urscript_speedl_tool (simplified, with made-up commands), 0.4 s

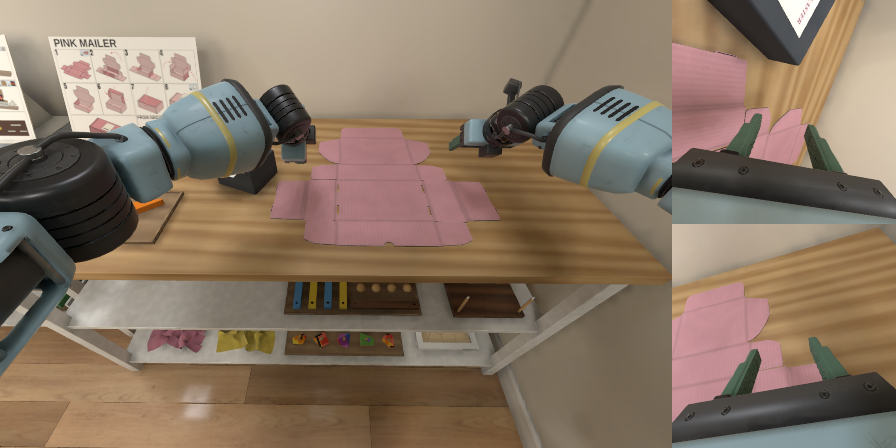R 325 358 594, 0 71 71, 100 1 -1, 67. L -88 360 596, 0 71 70, 0 -70 71, 60. Base. Head 0 47. Camera 467, 0 73 68, 100 0 0

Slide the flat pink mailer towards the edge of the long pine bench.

right: speedl(in_tool([-0.058, 0.012, 0.086, 0.00, -0.01, 0.00]), a=5)
right: rq_move(254)
left: speedl(in_tool([0.008, -0.053, 0.082, 0.01, 0.00, 0.00]), a=5)
left: rq_move(254)
set_base([0.000, 0.000, 0.000])
set_head([0.00, 0.00])
